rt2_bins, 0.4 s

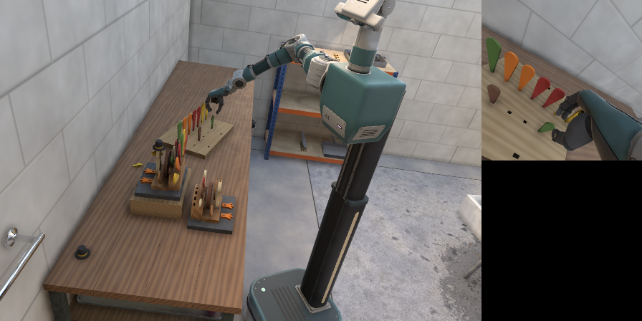R 255 -723 130, 3 -2 -100, 74 -68 4, 26, tips 15 26 124, 23 67 125, 6 67 126, -10 40 66, -21 39 60. Base. Camera 859 897 960, -37 -75 -54, -92 36 13

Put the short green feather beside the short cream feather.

0 128 128 118 128 128 128 185 128 128 128 128 128 128 128 128 128 128 128 128 128 128 128 128 128 128
